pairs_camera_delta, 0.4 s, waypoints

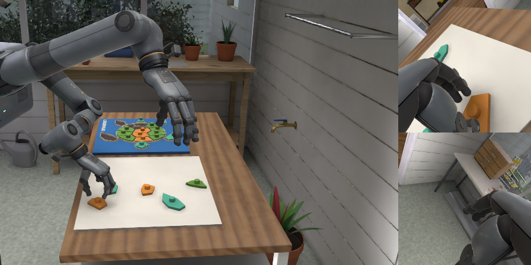R -55 -8 961, -5 94 35, 62 30 -73, 96, tips 17 -13 122, 29 106 123, 6 107 125, -18 107 121. L -340 201 1444, -4 93 35, -99 -7 7, 38, tips 17 -20 123, 26 -74 125, 6 -74 125, -13 -40 66. Base. Camera 1560, 4 -94 -35

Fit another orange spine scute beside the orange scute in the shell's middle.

R: position x=+0 y=+0 z=+0 rotation rx=-0.1 ry=-0.8 rz=-0.2 index index_x=+0 index_y=+0 index_z=+0 ring ring_x=+0 ring_y=+0 ring_z=+0 | L: position x=+0 y=+17 z=+6 rotation rx=-0.3 ry=-0.5 rz=-0.2 grip=-26 thumb thumb_x=+0 thumb_y=-13 thumb_z=+0 index index_x=-1 index_y=+15 index_z=+0 middle middle_x=+0 middle_y=+15 middle_z=+0 ring ring_x=+0 ring_y=+0 ring_z=-1 | base forward=+0 left=+0 turn_left=+0.0
